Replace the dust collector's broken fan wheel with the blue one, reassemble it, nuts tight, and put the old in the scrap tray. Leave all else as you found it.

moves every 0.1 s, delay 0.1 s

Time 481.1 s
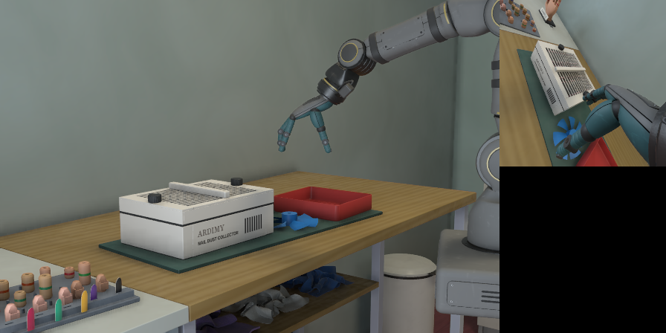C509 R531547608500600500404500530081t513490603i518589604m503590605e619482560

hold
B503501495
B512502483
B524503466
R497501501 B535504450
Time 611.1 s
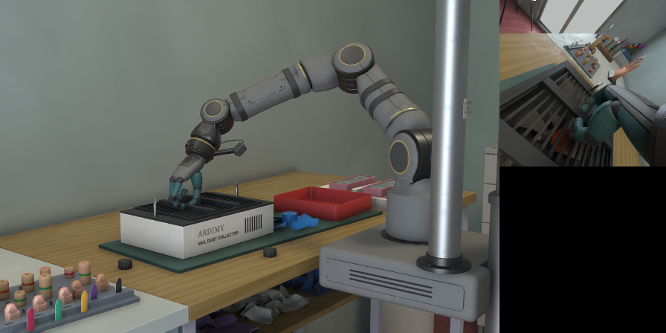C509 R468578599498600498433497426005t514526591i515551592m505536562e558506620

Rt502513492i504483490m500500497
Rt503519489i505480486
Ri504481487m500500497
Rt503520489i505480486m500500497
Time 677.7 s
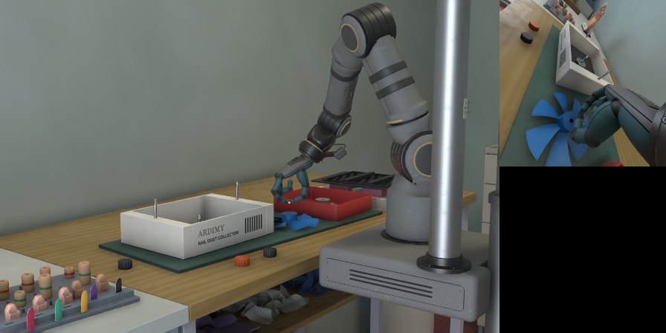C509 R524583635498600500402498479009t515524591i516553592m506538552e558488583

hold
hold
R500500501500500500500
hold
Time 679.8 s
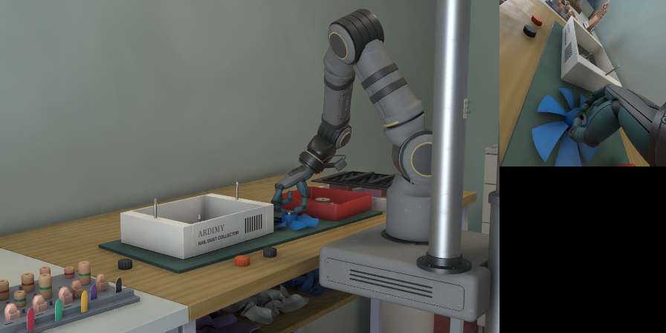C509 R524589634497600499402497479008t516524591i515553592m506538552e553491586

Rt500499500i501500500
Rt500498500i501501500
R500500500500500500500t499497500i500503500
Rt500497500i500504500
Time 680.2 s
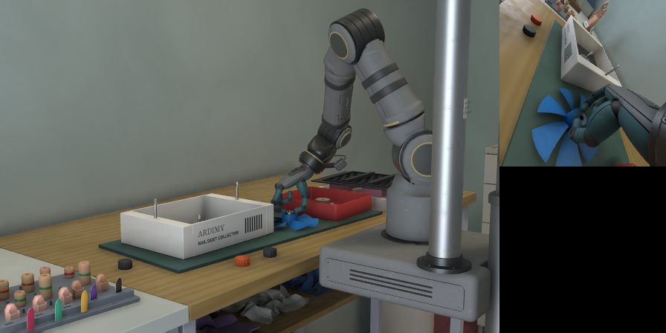C509 R524589634497600499402497480010t516523591i516553592m506538552e553490585

R500498501t499494500i499507500m500500502
R500492501t498490500i498511499m500499505
R500485501t497486503i498515501m500498506
R500480502500500498500t497488505i498513504m500499506
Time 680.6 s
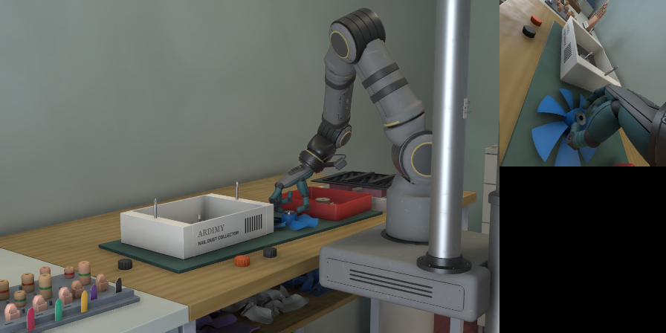C509 R524588634497600499402497480022t515515591i514563592m506537556e554490585

R500478502501500497500t498492504m500500505
R500483502
Rt500499500
Rm500500501
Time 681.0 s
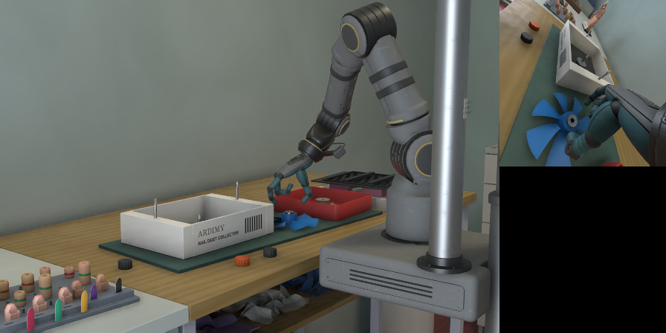C509 R524582635499600500402500480038t512505596i513573596m506536561e558487583

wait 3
Ri500501501
Rt501497504i500504505
Rt502491508i500510508
Rt502487508i500510507
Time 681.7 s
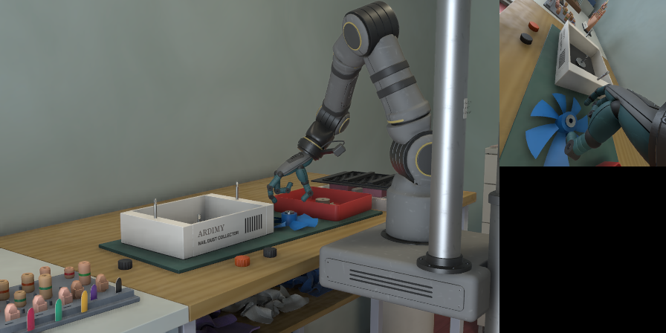C509 R524582635500600500402500480039t513504596i512575598m506536562e559487582

Rt501489504i500507503
Rt499494501i501505500
Rt498497499
hold
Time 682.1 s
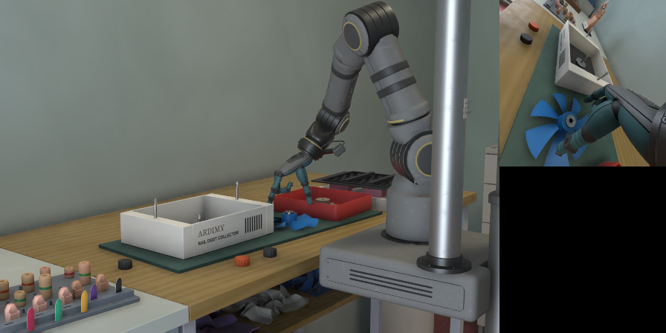C509 R524582635500600500402500480059t514491604i513588604m506536562e559487582

hold
R500505501t500509501i500495501
R499510501t500515501i500489501
R499515501t500516501i500489501
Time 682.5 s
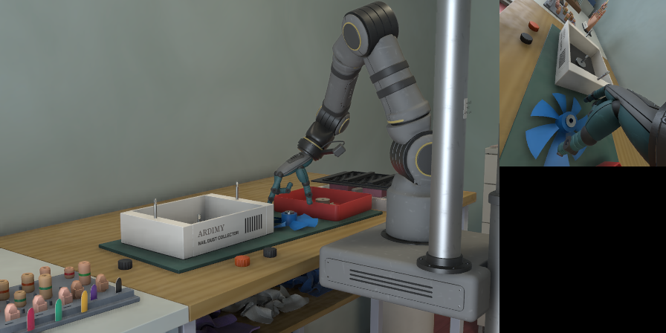C509 R524582635500600500402500480054t513494604i513586605m506536562e559487582

R499517500t500513500i500487500
R500516500t500507500i500488500
R500513500t500505500i500494500
hold
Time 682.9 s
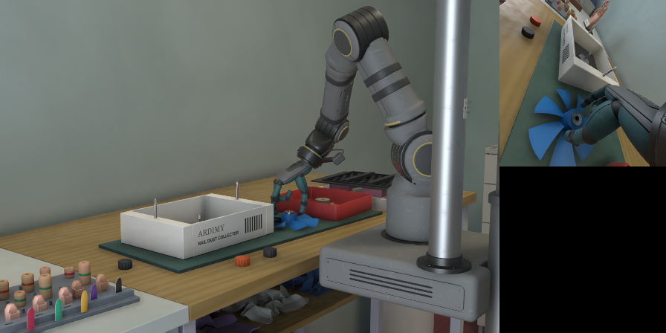C509 R524587635500600500402500480031t513509604i513570605m506536562e555489584

Rt500513499i500490500m500500499
Rt500501500i500498500m499500500
Rt501511499i501487499
Rt500495500i500503500m500500501
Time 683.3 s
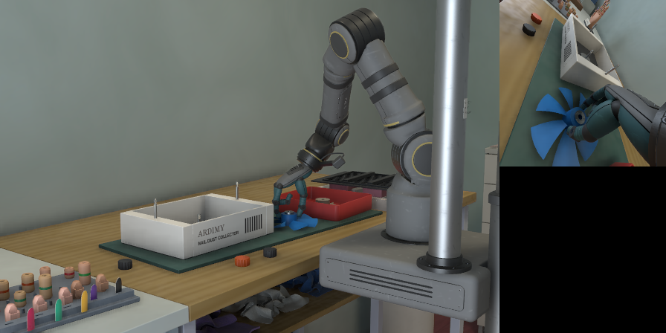C509 R524589635500600500402500480022t513516604i513565605m505536562e553490585

hold
Rt499493500i499506500
Rt499502500i499497500
Rt500506500
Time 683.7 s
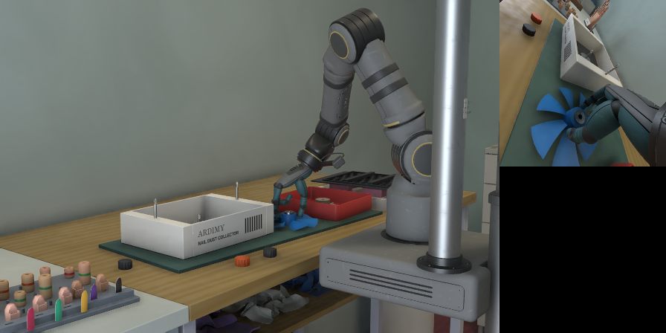C509 R524589635500600500402500480027t513512604i513567605m505536562e553490585

Ri500495500
Rt500505500i500495500
Ri500495500
Rt500501500i500497500
